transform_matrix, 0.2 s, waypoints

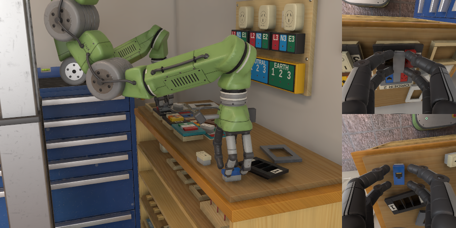R 354 -408 50, 0 0 -100, 8 100 0, 31, tips 18 -24 147, 18 24 147, -18 24 147, -18 -24 146. L 370 205 66, 11 14 -98, -1 99 14, 17, tips 18 17 146, 18 -16 147, -18 -17 146, -18 16 146. Base. Camera -22 -1155 391, 29 92 -25, 95 -30 -2
right matrix: -0.996 0.084 -0.004 0.354 0.084 0.996 0.004 -0.408 0.005 0.004 -1.000 0.050; gripper: 0.031; thumb: 0.018 -0.024 0.147; index: 0.018 0.024 0.147; middle: -0.018 0.024 0.147; ring: -0.018 -0.024 0.146
left matrix: -0.994 -0.010 0.108 0.370 0.005 0.990 0.139 0.205 -0.108 0.139 -0.984 0.066; gripper: 0.017; thumb: 0.018 0.017 0.146; index: 0.018 -0.016 0.147; middle: -0.018 -0.017 0.146; ring: -0.018 0.016 0.146
base: 0.000 0.000 0.000

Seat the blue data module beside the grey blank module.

right matrix: -0.996 0.087 0.001 0.354 0.087 0.996 -0.003 -0.408 -0.001 -0.003 -1.000 0.046; gripper: 0.016; thumb: 0.018 -0.015 0.147; index: 0.018 0.015 0.147; middle: -0.018 0.016 0.147; ring: -0.018 -0.016 0.147
left matrix: -1.000 -0.003 0.001 0.373 -0.003 1.000 0.004 0.208 -0.001 0.004 -1.000 0.064; gripper: 0.003; thumb: 0.018 0.009 0.144; index: 0.018 -0.002 0.141; middle: -0.018 -0.004 0.142; ring: -0.018 0.005 0.142
